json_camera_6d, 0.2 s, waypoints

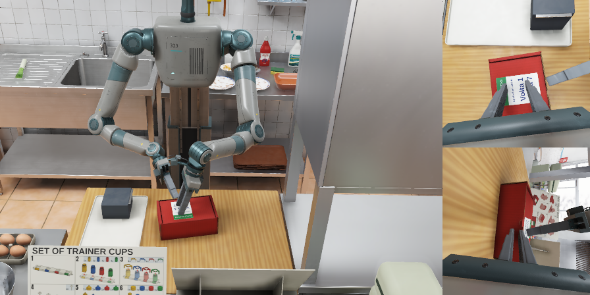R -189 210 1912, 41 74 -53, 5 -60 -80, 12. L -163 239 1818, -33 85 41, -21 -49 84, 47. Base. Camera 1264, 3 -85 -53
{"right": {"position": [-0.189, 0.210, 1.912], "rotation": [0.909, -0.301, 0.287, 0.055, -0.597, -0.800], "gripper": 0.012}, "left": {"position": [-0.163, 0.239, 1.818], "rotation": [-0.920, -0.191, -0.343, -0.213, -0.491, 0.845], "gripper": 0.047}, "base": [0.000, 0.000, 0.000]}

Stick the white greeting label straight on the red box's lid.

{"right": {"position": [-0.189, 0.211, 1.911], "rotation": [0.909, -0.300, 0.289, 0.058, -0.596, -0.801], "gripper": 0.012}, "left": {"position": [-0.164, 0.245, 1.825], "rotation": [-0.920, -0.188, -0.344, -0.213, -0.495, 0.842], "gripper": 0.048}, "base": [0.000, 0.000, 0.000]}
